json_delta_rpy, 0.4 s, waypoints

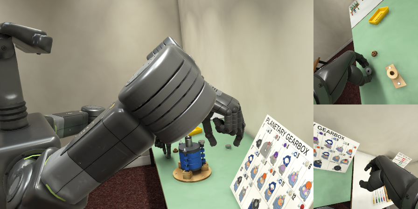R 415 -239 353, 0 0 -100, 70 -71 0, 21, tips 15 22 124, 15 72 126, 6 44 74, -10 40 66, -22 39 59. L 621 492 27, 0 0 -100, -27 -96 0, 31, tips 15 -24 125, 23 -71 126, 6 -71 125, -10 -40 66, -21 -39 60. Base. Camera 1 -808 628, 40 88 -24, 89 -44 -12

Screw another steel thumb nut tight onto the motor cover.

{"right": {"position": {"x": 0.2, "y": 0.0, "z": 0.0}, "rotation": {"roll": -0.1, "pitch": 0.1, "yaw": 0.0}, "thumb": {"thumb_x": 0.1, "thumb_y": -0.1, "thumb_z": 0.0}, "index": {"index_x": -0.1, "index_y": -0.9, "index_z": 0.0}, "middle": {"middle_x": -0.1, "middle_y": 0.2, "middle_z": 0.3}, "ring": {"ring_x": 0.0, "ring_y": -0.1, "ring_z": 0.0}, "little": {"little_x": 0.2, "little_y": -0.8, "little_z": -0.6}}, "left": {"position": {"x": 0.1, "y": 1.1, "z": -10.4}, "rotation": {"roll": 0.1, "pitch": -0.1, "yaw": 0.0}, "grip": 0.17, "thumb": {"thumb_x": 0.1, "thumb_y": -7.6, "thumb_z": 0.0}, "index": {"index_x": 0.0, "index_y": 9.4, "index_z": 0.1}, "middle": {"middle_x": 0.0, "middle_y": 7.6, "middle_z": 0.0}, "ring": {"ring_x": 0.0, "ring_y": 0.0, "ring_z": -0.2}, "little": {"little_x": 0.2, "little_y": 0.0, "little_z": 0.0}}}
